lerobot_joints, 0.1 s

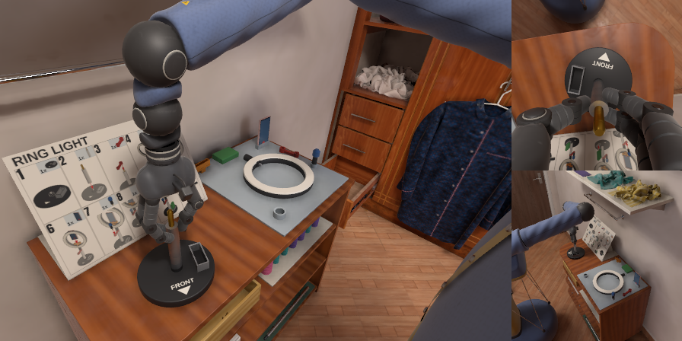R joints 103 1 -108 103 -70 8 105, 617 191 153, 0 -1 -100, 6 100 -1, 13, tips 0 -19 176, 15 17 178, -15 17 178. Torso joints 637. Base. Camera 178 380 617, 60 -57 -56, -65 -75 7
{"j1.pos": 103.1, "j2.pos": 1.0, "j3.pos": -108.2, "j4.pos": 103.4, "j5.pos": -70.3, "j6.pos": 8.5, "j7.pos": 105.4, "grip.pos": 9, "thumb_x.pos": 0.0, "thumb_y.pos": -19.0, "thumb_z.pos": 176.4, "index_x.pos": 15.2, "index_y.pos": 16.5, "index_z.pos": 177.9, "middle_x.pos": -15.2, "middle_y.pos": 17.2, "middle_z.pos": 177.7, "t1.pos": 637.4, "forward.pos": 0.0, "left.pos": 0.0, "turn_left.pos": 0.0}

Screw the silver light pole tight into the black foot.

{"j1.pos": 104.8, "j2.pos": 0.4, "j3.pos": -110.1, "j4.pos": 103.5, "j5.pos": -67.9, "j6.pos": 9.8, "j7.pos": 112.1, "grip.pos": 0, "thumb_x.pos": 0.0, "thumb_y.pos": 0.0, "thumb_z.pos": 167.4, "index_x.pos": 15.2, "index_y.pos": 4.6, "index_z.pos": 172.9, "middle_x.pos": -15.2, "middle_y.pos": 5.1, "middle_z.pos": 173.5, "t1.pos": 636.9, "forward.pos": 0.0, "left.pos": 0.0, "turn_left.pos": 0.0}
